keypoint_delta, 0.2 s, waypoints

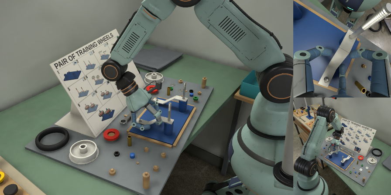R 35 589 759, 56 80 -19, -38 5 -92, 44, tips 0 -35 135, 23 14 132, -24 15 133. Base. Camera 644, 0 53 85, 100 0 0

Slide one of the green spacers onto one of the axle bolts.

R500499500502500505498501495t500501499i506503501m495503501 B500500500
